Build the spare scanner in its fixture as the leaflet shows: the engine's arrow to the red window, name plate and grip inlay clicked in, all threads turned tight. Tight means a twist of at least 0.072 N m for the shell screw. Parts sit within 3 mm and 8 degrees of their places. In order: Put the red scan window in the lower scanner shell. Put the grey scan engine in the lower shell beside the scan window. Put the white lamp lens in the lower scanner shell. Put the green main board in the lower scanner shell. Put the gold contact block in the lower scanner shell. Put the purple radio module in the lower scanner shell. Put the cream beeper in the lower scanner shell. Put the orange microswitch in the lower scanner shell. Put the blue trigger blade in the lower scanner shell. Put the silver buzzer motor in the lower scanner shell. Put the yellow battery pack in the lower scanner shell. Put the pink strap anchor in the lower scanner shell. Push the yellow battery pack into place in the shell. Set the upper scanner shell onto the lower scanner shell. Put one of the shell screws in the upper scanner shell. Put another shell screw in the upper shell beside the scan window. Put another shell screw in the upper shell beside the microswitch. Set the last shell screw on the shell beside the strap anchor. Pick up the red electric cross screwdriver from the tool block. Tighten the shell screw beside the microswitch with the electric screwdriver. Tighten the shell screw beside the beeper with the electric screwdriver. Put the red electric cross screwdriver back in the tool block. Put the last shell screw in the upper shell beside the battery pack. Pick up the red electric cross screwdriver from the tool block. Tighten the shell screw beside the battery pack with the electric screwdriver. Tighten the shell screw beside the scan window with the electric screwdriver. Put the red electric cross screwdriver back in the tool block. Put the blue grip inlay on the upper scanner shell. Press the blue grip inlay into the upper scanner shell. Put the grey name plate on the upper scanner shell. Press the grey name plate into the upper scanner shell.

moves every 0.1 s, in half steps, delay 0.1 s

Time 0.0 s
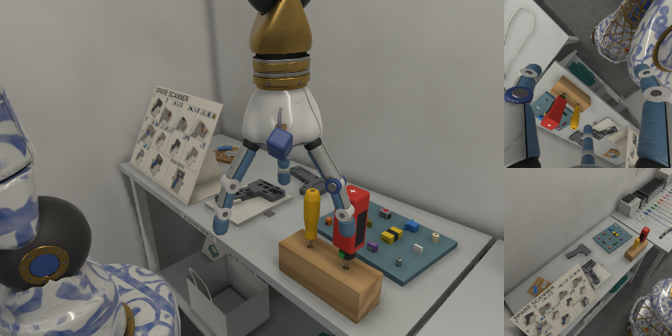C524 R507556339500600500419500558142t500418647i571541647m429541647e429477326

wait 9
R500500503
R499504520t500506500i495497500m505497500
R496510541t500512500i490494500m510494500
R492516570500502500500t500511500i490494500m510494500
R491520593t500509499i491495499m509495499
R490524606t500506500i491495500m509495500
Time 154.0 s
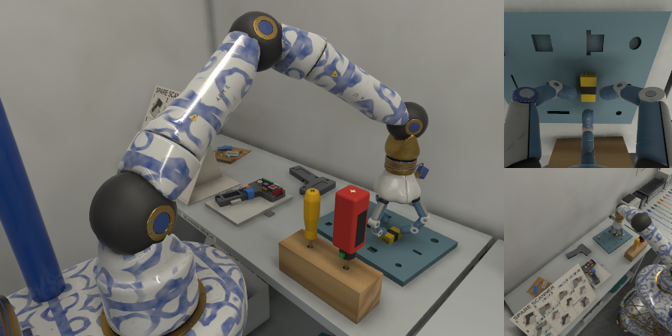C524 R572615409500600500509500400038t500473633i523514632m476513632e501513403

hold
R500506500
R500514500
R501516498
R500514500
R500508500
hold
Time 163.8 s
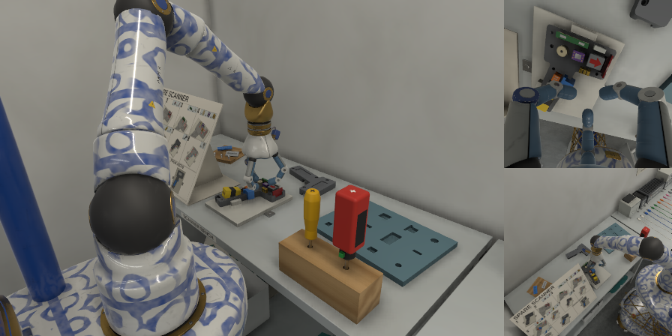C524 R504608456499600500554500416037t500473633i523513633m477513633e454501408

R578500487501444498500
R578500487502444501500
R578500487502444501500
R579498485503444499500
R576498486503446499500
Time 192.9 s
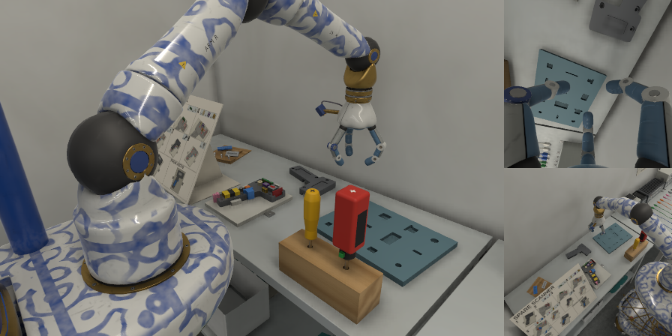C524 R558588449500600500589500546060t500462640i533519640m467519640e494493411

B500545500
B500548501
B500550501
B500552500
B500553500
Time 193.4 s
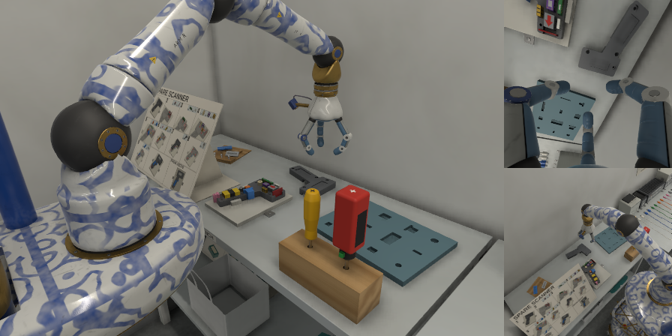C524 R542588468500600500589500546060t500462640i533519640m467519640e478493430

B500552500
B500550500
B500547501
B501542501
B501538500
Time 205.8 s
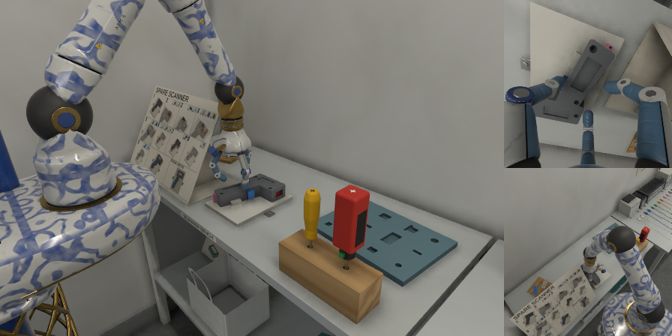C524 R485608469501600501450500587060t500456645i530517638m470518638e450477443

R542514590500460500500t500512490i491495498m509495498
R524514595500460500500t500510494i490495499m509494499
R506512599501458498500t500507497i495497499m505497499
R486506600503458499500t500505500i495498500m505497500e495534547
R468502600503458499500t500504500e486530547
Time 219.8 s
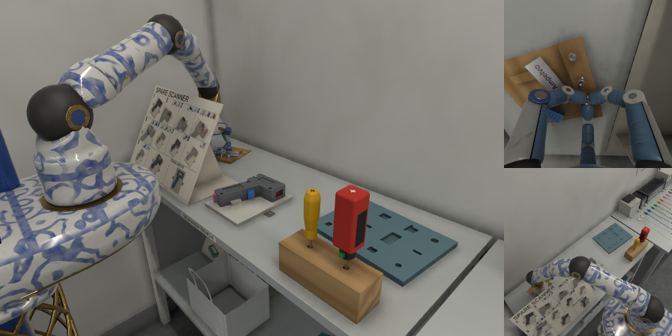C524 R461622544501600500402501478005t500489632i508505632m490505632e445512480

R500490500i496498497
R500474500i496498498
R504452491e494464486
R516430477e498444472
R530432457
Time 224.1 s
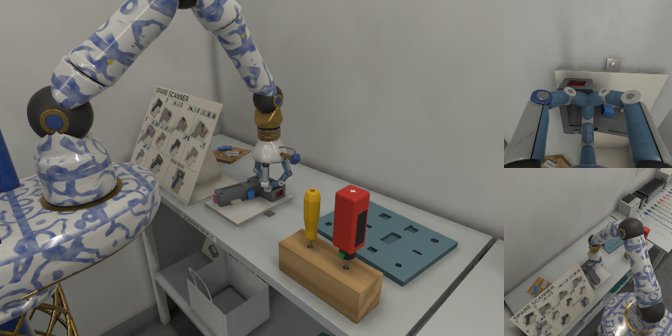C524 R507613459500600500402500478000t500492631i506503631m493503631e468486428

hold
R500498500
R500492500
R500486500
R500482500t500501500m503499499
R501484498
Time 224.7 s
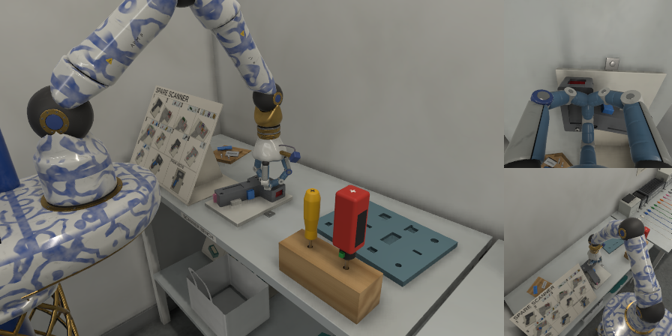C524 R507612459500600500402500478000t500492631i505503631m493504631e467485428

R502490496i497498498
R502496496
R501498498
hold
hold
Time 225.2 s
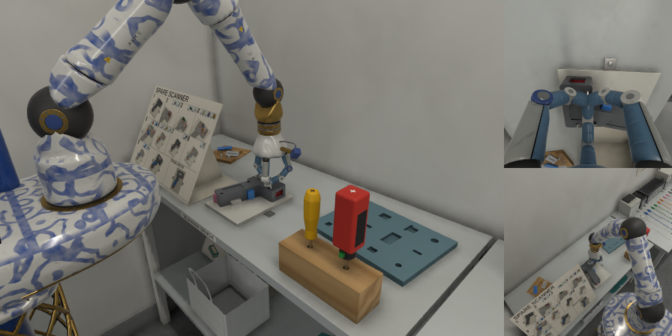C524 R507609458500600500402500478000t500492631i505503632m493503631e466484427

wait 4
R499500502
R496500503
R496502503
R497506501
R500514500
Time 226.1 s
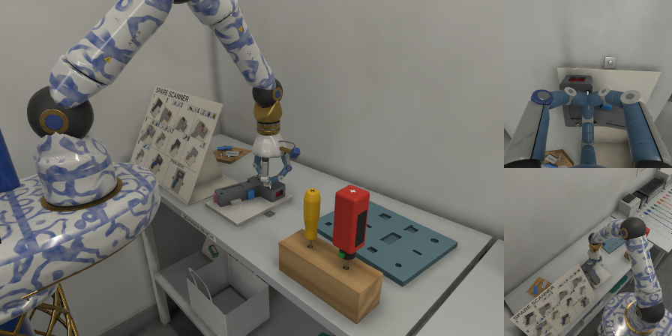C524 R507609459500600500402500478000t500492631i505503632m493503631e466484427

R500516500
R500510500t500502499m503498497
Rm503498498
hold
hold
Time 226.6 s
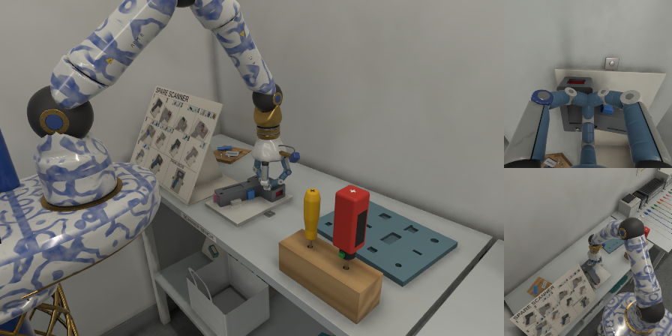C524 R507612459500600500402500478000t500493631i505502631m494503631e467486428

Rt500501500i498499499m501499499
Rt500496501i503502500m497502500
Rt500491501i509505501m492504501
Rt500489502i511506502m490505502
Rt500488503i513508503m489507503
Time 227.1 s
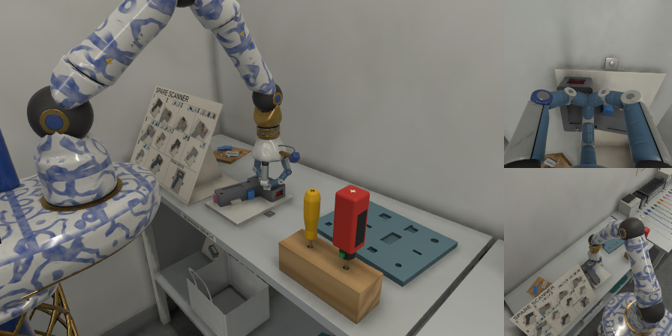C524 R507612459500600500402500478000t500492630i505503630m494503630e467486428

Rt500487505i514509505m487508505
Rt500497501i504503501m495503501
Rt500501500m499500500
Ri498499500m502499500
hold
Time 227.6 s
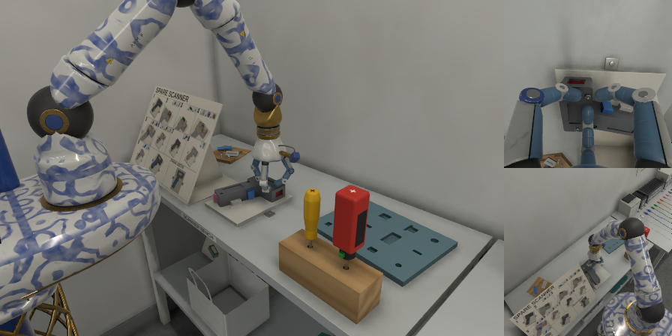C524 R507612459500600500402500478023t500481633i517510633m483510633e467486428

R500488500
R499470502
R489466521
R471476559
R456490588
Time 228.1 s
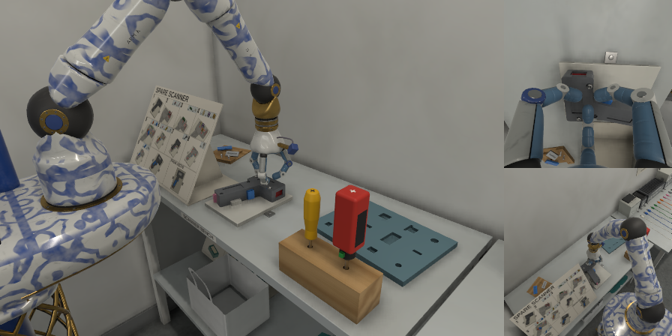C524 R505607462500600500402500478020t500482633i516509633m485509633e465483428

R452500597e480506562
R452506597e481512564
R450506596e483516561
R452506597e484518559
R452506597e482522558
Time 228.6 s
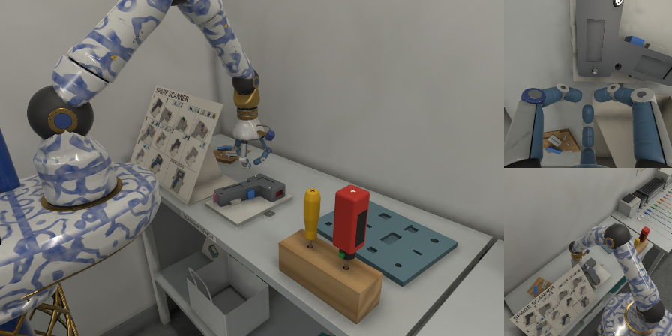C524 R492607489500600500402500478020t500482633i516509633m485509633e459485443

R451508594499500502500e480524557
R450506596
R452506597
R452506597
R453506595
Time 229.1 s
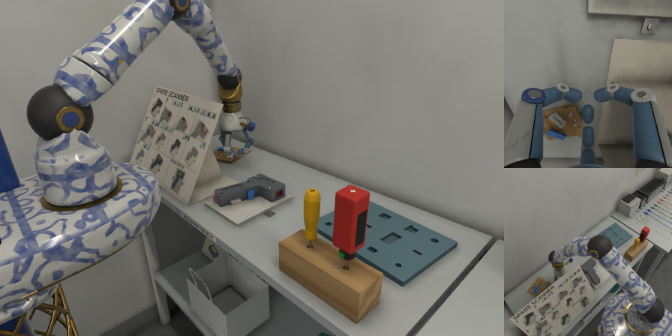C524 R480609515500600499402500478020t500482633i516509633m485509633e454492459

R452506597
R457514586
R463524573
R475530550
R488532523
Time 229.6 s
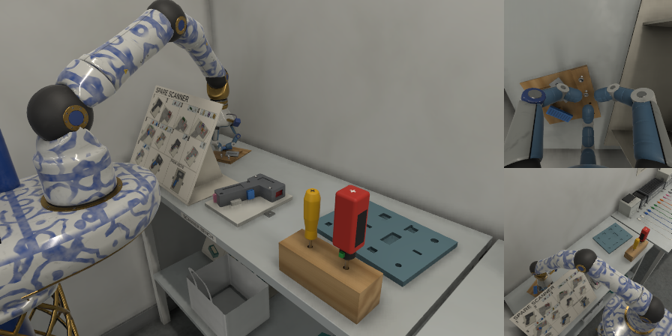C524 R468613539500600499402500478020t500482633i516509633m485509633e448504474

R498524504
hold
hold
hold
hold
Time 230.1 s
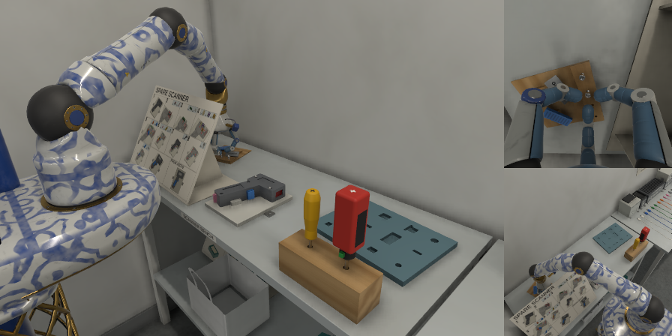C524 R467617540500600500402500478020t500482633i516509633m485509633e447509476

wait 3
R500508500
R500518500
R500520500
R500516500
R500508500
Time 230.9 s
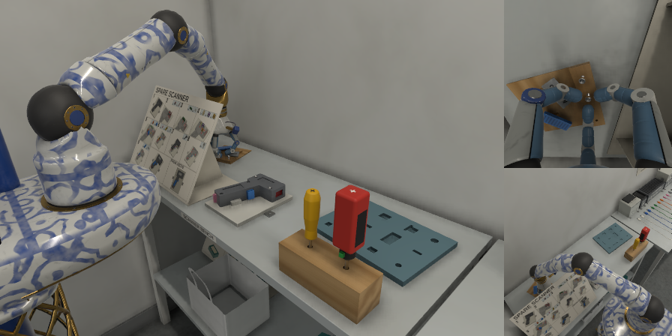C524 R468620540500600500402500478020t500482633i516509633m485509633e448510477

R500502500
hold
hold
Rt500504500i495497500m505497500
hold
Rt500504500
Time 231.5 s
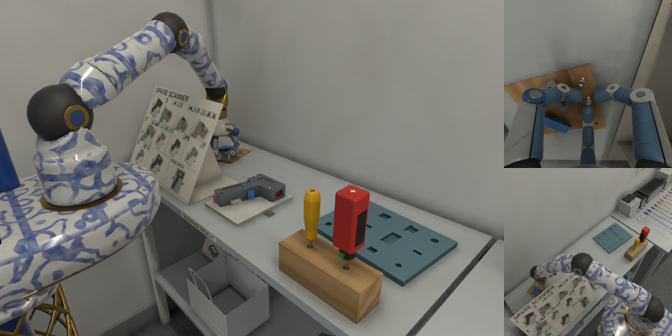C524 R467622540500600500402500478014t500485633i513507633m488507633e448511477

Rt500504500i495497500m505497500
Rt500504500i495497500m505497500
Rt500504500i495497500m505497500
Rt500500499i498499498m502499498
Rt500502498i496498496m504498496
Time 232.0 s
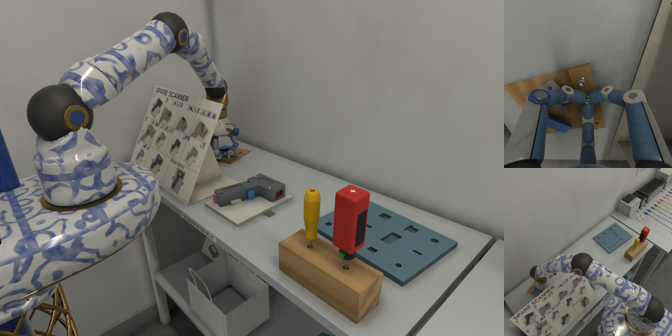C524 R467621540500600500402500478006t500488633i509505634m491505634e448511477

Rt500504497i494497494m506496494
Rt500504497m506497495
R500490500i495497496m505497496
R500472500
R505450489i496497497
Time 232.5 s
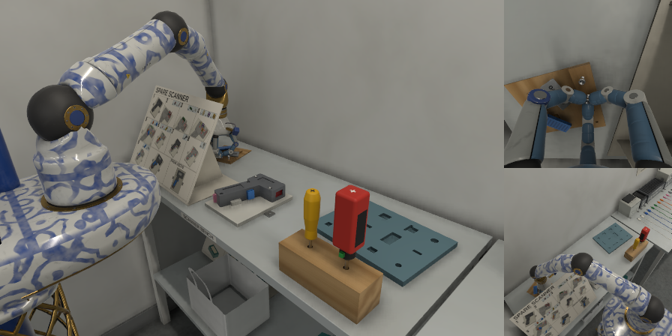C524 R467620540500600500402500478005t500488632i508505632m492504632e448511477

R515432474
R528432453
R540456433
R549476419
R552486414e521460450
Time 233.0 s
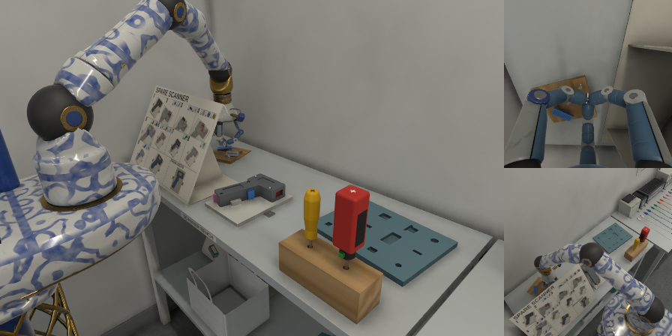C524 R476605526500600500402500478004t500488632i508505632m492504632e451495465

R553490412e521466450
R553492412e521472448
R555494411500500500500e522476446
R553492412e521478448
R546492411e517478448
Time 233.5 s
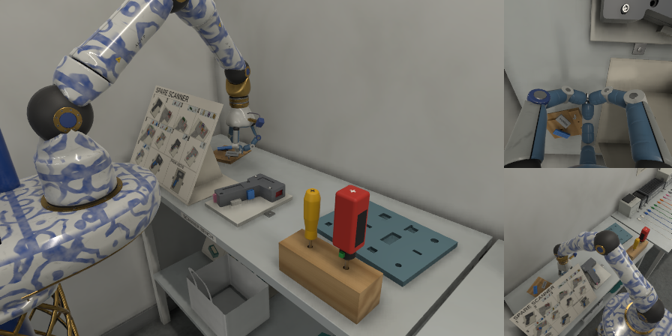C524 R489603504500600501402500478005t500488632i508505632m492504632e456488453

R536496406
R520500402
R503504401
R491512411
R488522429
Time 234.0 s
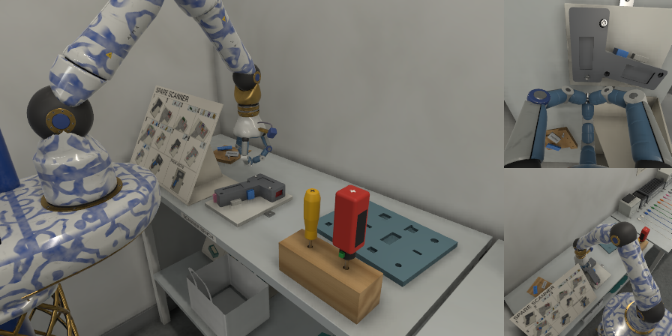C524 R494604476500600501402500478005t500488632i508505632m492504632e458480436

R491528455i496496497m504498498
R496528480
R498520495
R500508500
hold
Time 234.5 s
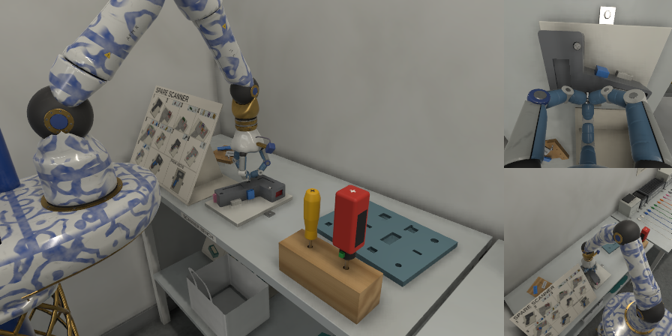C524 R493610470500600500402500478005t500488632i509505632m492505633e460481435

hold
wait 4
R498500504
R496500507
R497504505
R499508502
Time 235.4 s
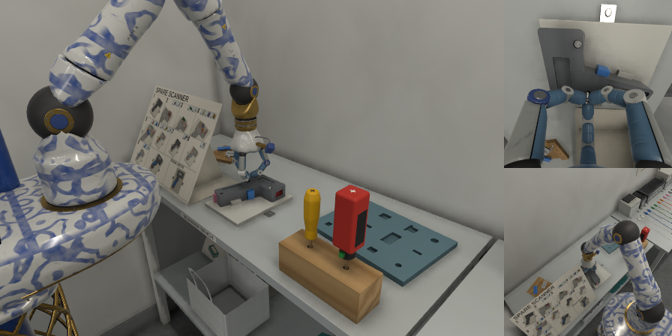C524 R492610471500600500402500478005t500488632i509504632m492505633e460481436

R500512500
R500514500
R500510500
Ri494498496m506497496
Rt500502499i496499498
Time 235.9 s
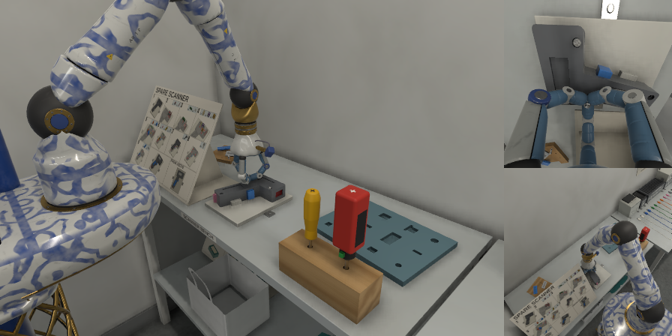C524 R492613471500600500402500478001t500490631i507503631m494504632e461483437

hold
hold
R498500499
R496502498
hold
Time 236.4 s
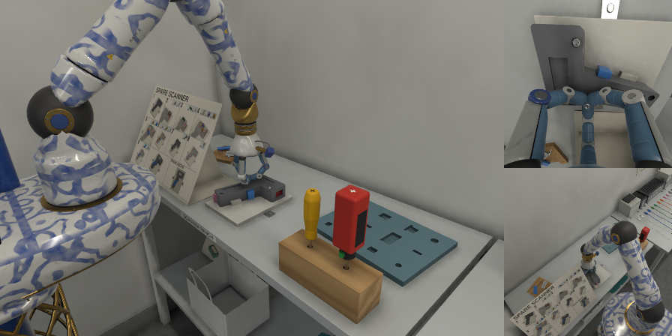C524 R492613471500600500402500478000t500490631i507503631m494504631e461483437

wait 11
R502498501
Ri497497498
hold
hold
hold
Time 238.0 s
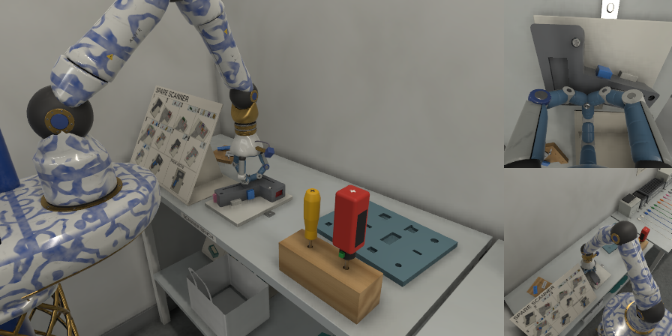C524 R492613471500600500402500478000t500490631i507503631m494504631e461483437

hold
hold
hold
R500502500
Rt500503499m503497498
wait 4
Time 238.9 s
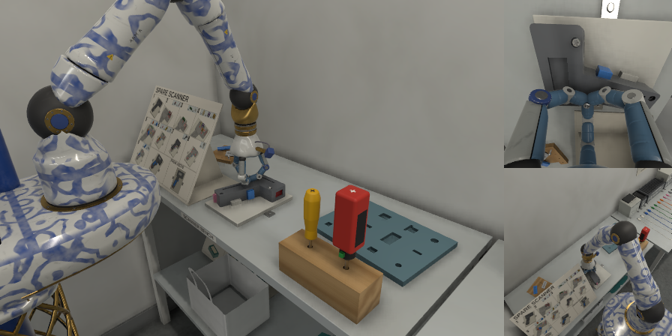C524 R492613471500600500402500478000t500490631i507503631m494503632e461483437

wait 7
R498498499
hold
hold
hold
hold
hold
hold
Rt500502499i499499499m502499499
Rt500501500i499500500m501500500
Rt500499500i501500500m499500500
Rt500498500i501501500m498501500
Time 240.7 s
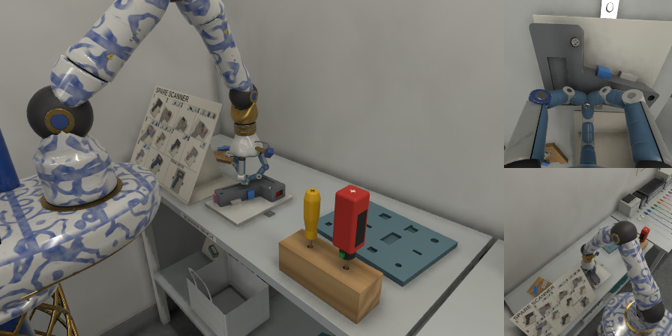C524 R492613471500600500402500478001t500490631i507503631m493504632e461483437

Rt500497499i502501499m498501499
Rt500497500i503502500m497501500
Rt500497500i504502500m496502500
Ri503503501m496503501
Rt500499501i502502501
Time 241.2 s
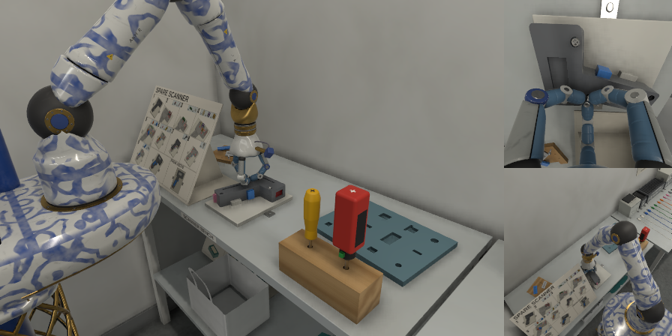C524 R492613471500600500402500478008t500486631i510505631m490505632e461483437

hold
Ri501501501
hold
hold
hold
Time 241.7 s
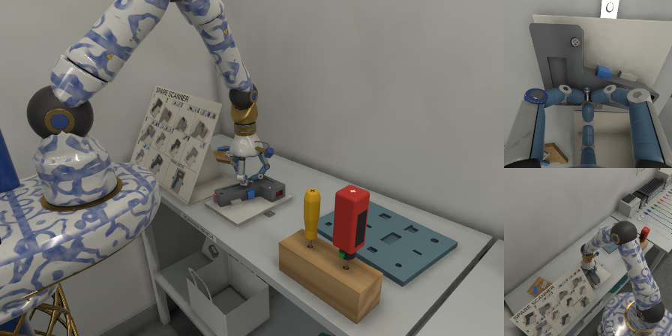C524 R492613471500600500402500478013t500485632i512507632m487507633e461483437

hold
hold
R501486498500506500500t500496500i504502500m496502500
R501476498500514500500
R504480497500532500500
R506492496500550500500
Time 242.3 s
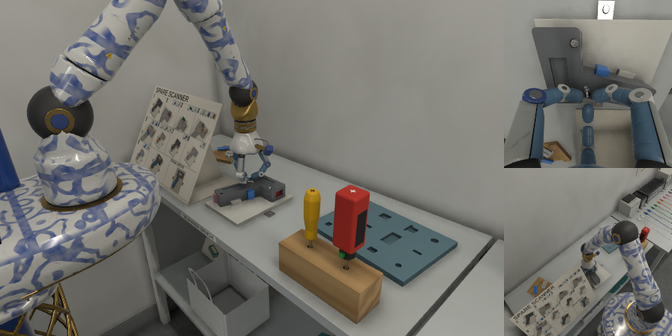C524 R492610470500600500401500483019t500482632i515508633m485509633e460481436

R506500496499558502500
R504500496499558502500
R504500496500558500500
R504500496500558500500e487498521
R504500496500558500500
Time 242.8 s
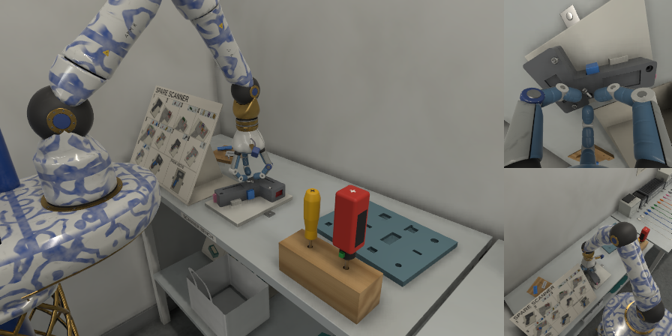C524 R493609469500600500406500534022t500481632i516509633m484509633e457481439

R505500498498554499500
R504500497499540502500
R501500498499526502500
R501500498500512500500
hold
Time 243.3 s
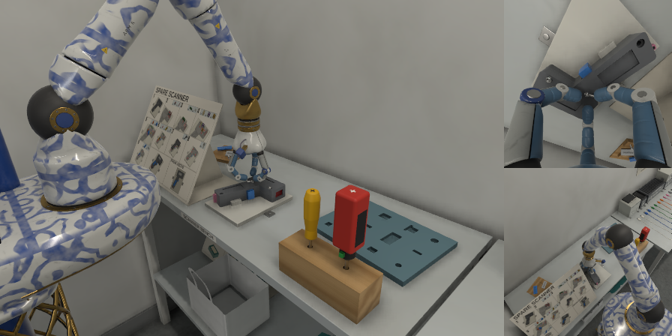C524 R494610468500600500429500571022t500481632i516509633m484509633e455481442

hold
hold
hold
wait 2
R500510500500498500500
R500520500500496500500
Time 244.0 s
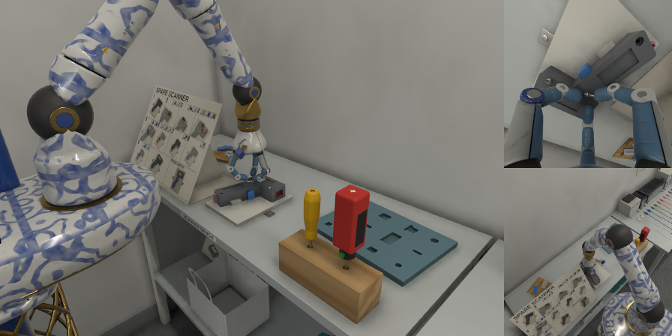C524 R494610468500600500430500571022t500481632i516509633m484509633e456481443

R500518500
R500510500
hold
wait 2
Rt500505500i495498500m505498500
hold
